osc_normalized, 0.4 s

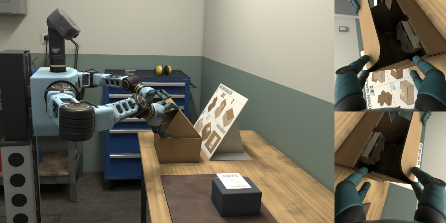R 471 -141 181, 71 57 -41, 31 26 91, 90, tips 19 -54 131, 19 52 131, -19 57 130, -19 -54 131. L 497 98 182, 57 -71 -41, -25 32 -91, 90, tips 19 55 131, 19 -52 132, -19 -56 131, -19 54 131. Base. Camera 145 -1464 538, 23 95 -23, 97 -23 3

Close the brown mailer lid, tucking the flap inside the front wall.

[0.000, -0.035, 0.052, -0.017, 0.049, -0.041, -0.41, 0.002, 0.060, -0.001, 0.000, -0.039, 0.000, 0.000, -0.006, -0.010, 0.000, 0.064, 0.000, -0.002, 0.000, -0.001, 0.000, 0.000, 0.000, -0.66, 0.000, 0.000, 0.000, 0.000, -0.013, 0.000, 0.000, 0.012, -0.001, 0.000, 0.000, 0.000, 0.000, 0.000, 0.000]
